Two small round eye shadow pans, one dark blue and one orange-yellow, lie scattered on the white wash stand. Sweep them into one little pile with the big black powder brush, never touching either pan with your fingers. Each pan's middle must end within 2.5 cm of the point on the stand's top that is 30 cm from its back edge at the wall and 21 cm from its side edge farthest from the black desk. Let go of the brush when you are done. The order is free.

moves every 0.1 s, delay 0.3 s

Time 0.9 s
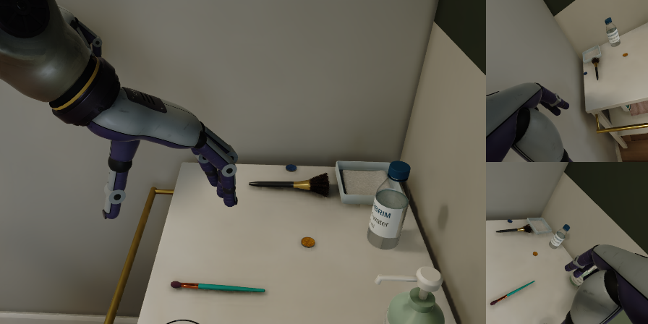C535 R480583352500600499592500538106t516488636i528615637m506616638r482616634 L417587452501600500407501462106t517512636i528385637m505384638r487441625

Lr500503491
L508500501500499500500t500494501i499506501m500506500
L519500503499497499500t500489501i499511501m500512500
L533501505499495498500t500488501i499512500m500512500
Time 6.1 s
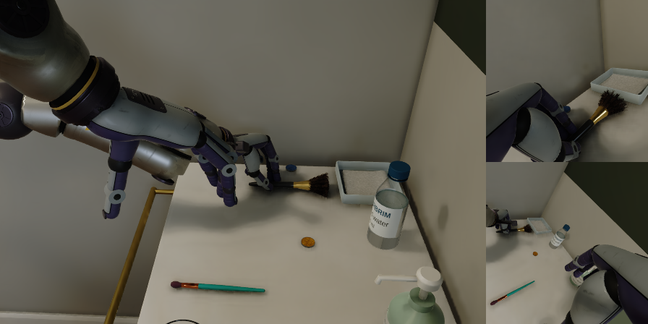C535 R480583352500600499592500538106t516488636i528615637m506616638r482616634 L517648447544590494453518414011t518465637i523437639m505437638r489470588

Lt500490498i499506499m500502498r500500498
Lr500501496
L500500500t500493498r500501496
L500495500r500501497
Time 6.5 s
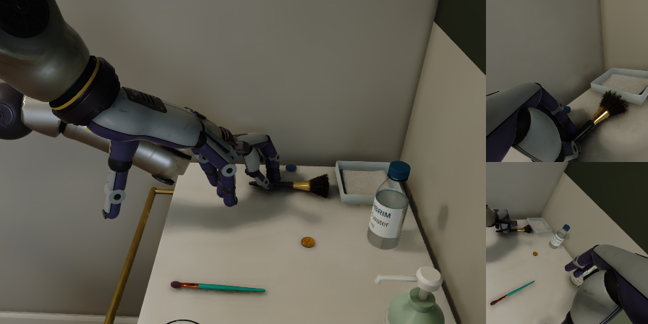C535 R480583352500600499592500538106t516488636i528615637m506616638r482616634 L517648447544590494453518414008t517464637i523438638m505440638r489470588

L499489499r500500498
L497483497m500504499
L495481496500500501500t500497499i500502499m500502499r500500498
L495483496t500497499r500500498
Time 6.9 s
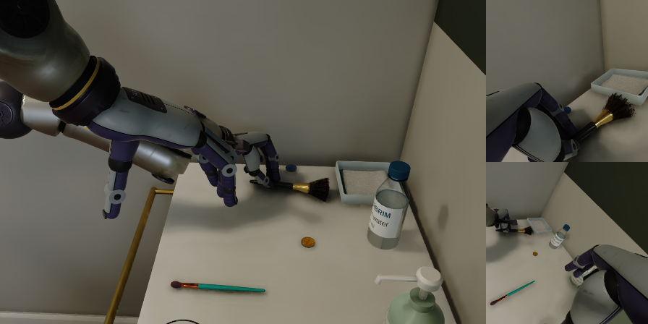C535 R480583352500600499592500538106t516488636i528615637m506616638r482616634 L517646447544590494453518414000t517458635i523442637m506442637r489471584

L495488496t499501502i500502501m500501502r500499506
L496494498i500501501
Lt500500502
L500500500t500496500
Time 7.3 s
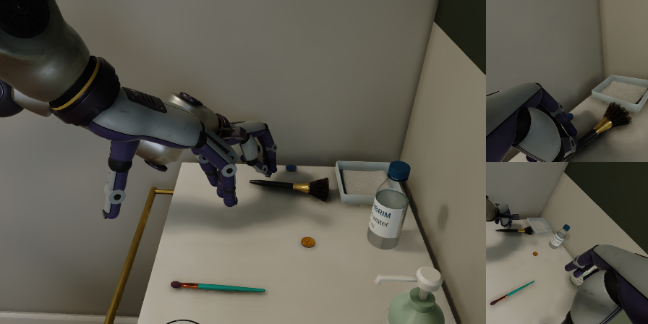C535 R480583352500600499592500538106t516488636i528615637m505616638r482616634 L516639445544590494453518414000t517456635i523443637m506444636r489471582

Lm500500499
Lt501486495i499507497m500506496r500500497
Lt503475488i499515494m500513492r500502495
Lt501489495i500505498m500502498r500505496
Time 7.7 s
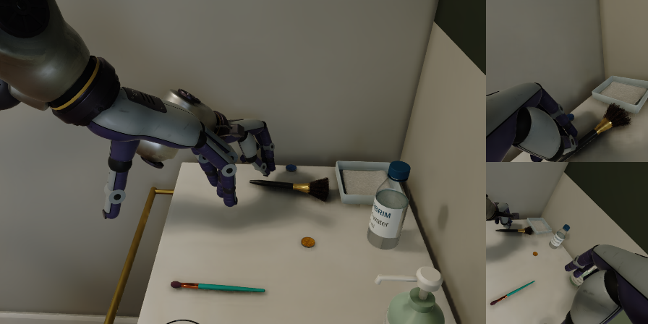C535 R480583352500600499592500538106t516488636i528615637m506616638r482616634 L515638445543590494453517414000t516456637i523443638m506444638r489470588

Lt498512501i501493501m500493500r500504493
Lr500504493
Li501493501m500493500r500502494
Li501493500m500492500
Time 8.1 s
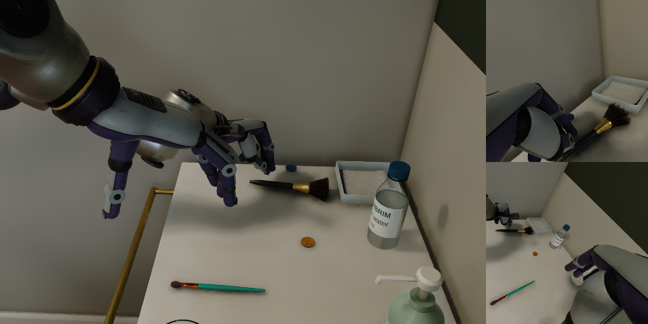C535 R480583352500600499592500538106t516488636i528615637m505616638r482616634 L515638445543590494453517414000t516454635i523442638m505445636r489474583

Li501493500m500491501
Li501493500m500490502
Li501493500
Li501493500
